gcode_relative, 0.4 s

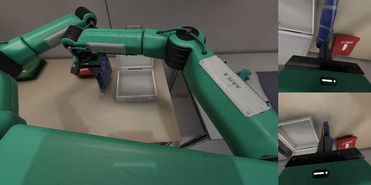R 508 302 1054, 17 4 -98, -18 98 1, 2. L 677 334 1053, 14 2 -99, -18 98 0, 2. Base. Head 8 55. Camera 128 14 1473, 56 8 -82, 14 -99 0

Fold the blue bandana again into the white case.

T1 G91 G1 X0.7 Y-1.0 Z-0.3 A0.0 B0.0 C0.0 S0.0
T2 G91 G1 X0.0 Y0.0 Z0.0 A0.0 B0.0 C0.0 S1.2
